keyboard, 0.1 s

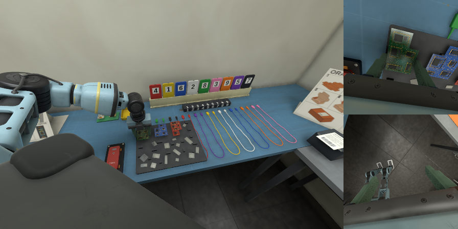R 459 239 -44, 0 100 0, 88 0 -48, 110. L -157 535 422, 0 100 0, 98 0 19, 63. Base. Head 29 43. Camera 1380, 0 68 73, 100 0 0

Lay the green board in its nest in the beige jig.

L> a2 r6 s2 e1 x4
